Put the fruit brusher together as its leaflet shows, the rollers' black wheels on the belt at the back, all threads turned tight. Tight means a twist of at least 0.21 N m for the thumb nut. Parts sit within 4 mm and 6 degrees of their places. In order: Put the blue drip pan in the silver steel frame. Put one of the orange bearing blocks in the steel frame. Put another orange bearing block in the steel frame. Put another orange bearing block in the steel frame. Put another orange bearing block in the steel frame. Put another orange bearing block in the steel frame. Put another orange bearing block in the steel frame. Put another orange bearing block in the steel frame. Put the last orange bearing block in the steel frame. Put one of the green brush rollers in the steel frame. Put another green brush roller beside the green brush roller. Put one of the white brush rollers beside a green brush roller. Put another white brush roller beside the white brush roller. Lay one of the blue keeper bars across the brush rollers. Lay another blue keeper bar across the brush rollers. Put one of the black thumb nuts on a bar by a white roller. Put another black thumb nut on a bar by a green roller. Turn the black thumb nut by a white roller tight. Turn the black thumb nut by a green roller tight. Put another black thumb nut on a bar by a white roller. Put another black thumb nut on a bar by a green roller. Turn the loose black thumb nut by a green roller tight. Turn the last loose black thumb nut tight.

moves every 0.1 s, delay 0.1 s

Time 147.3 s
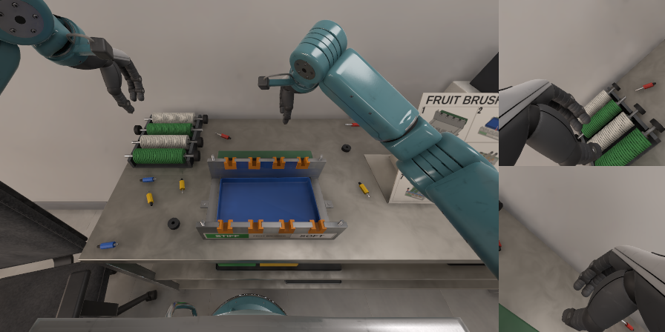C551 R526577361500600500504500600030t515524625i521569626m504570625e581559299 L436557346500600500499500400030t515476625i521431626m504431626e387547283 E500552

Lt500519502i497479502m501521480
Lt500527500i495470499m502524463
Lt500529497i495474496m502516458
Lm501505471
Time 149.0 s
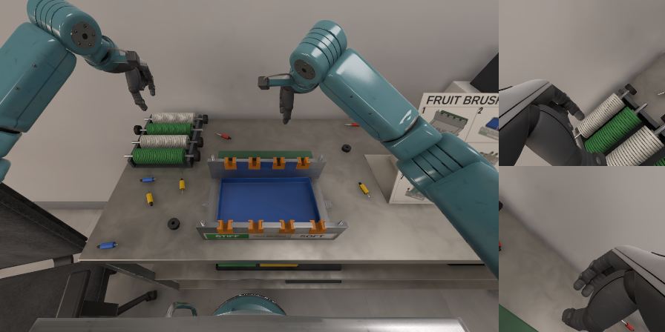C551 R526577361500600500504500600030t515524625i521569626m504570625e581558299 L431572373501600499499499400036t515489624i515418625m506457574e397551290 E500552

L493551530t500499500i500502500m500500501
L495553520t500501500i500498500m500500501
L498545510t500503500
L500532504
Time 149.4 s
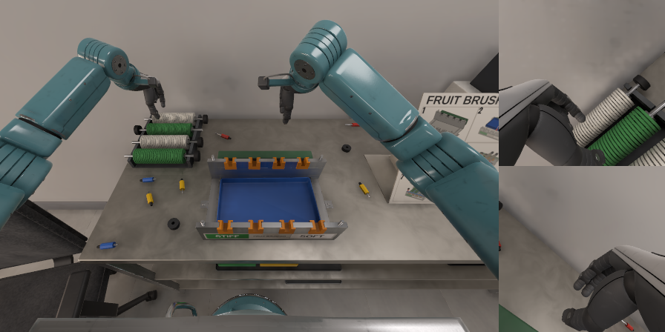C551 R526577361500600500504500600030t515524625i521569626m504570625e581558299 L428592386501600499499499400031t515486624i515422625m506457574e406556294 E500552

L500517501
hold
hold
hold
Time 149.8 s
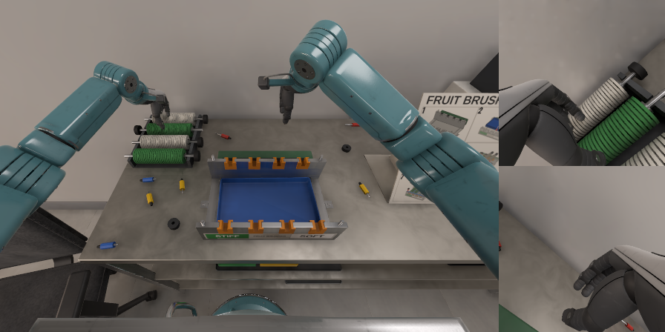C551 R526577361500600500504500600030t515524625i521569626m504570625e581558299 L428601387500600500499500400033t515487624i515420625m506457574e407560294 E500552

L500510499
L500520499e500505498
L500524500
L499521500t500496500i500503500
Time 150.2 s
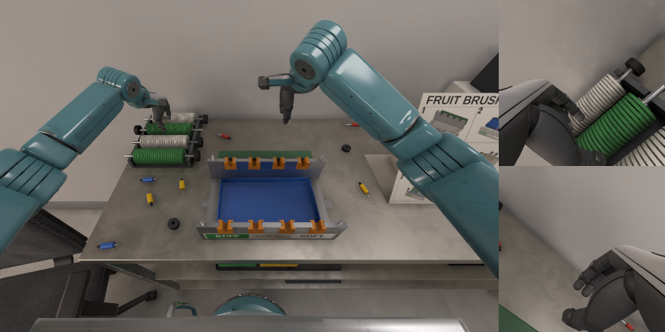C551 R526577361500600500504500600030t515524625i521569626m504570625e581559299 L428605387500600500499500400033t515487624i515420625m506457574e407561293 E500552

L500513500t500494500i500505500
L500504500t500495500i500505500
Lt500497500i500503500
Lt500490499i501510499m500500498
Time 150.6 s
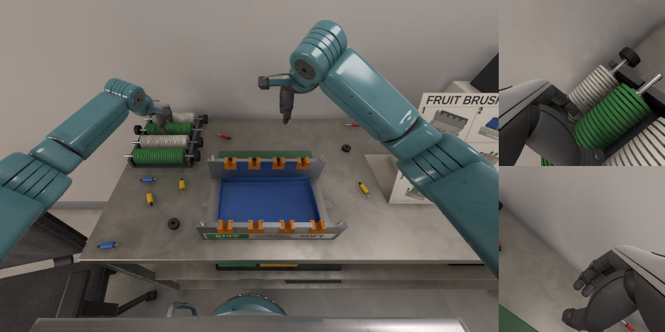C551 R526577361500600500504500600030t515524625i521569626m504570625e581558299 L428611387500600500499500400029t515484624i515423625m506457574e408563293 E500552

Lt501484497i502517497m500500497
L499499500t501482496i502518496m500500497
L499489500t501480496i502519496m500500497
L500478500i502519496m500500497
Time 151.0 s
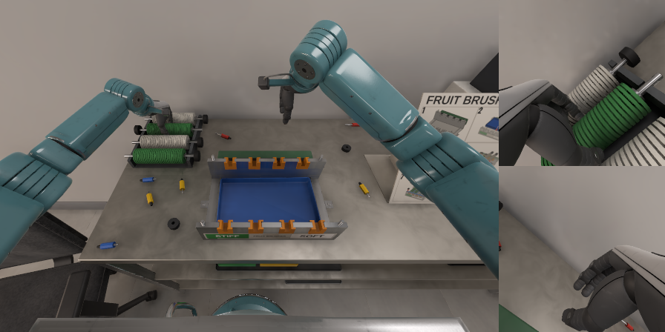C551 R526577361500600500504500600030t515524625i521569626m504570625e581559299 L428611387500600500499500400027t515482624i515424625m506457571e408563293 E500552

L501468500m500500497
L502464499m500500497
L503462497500502500500
L506461493500504500500m500500497
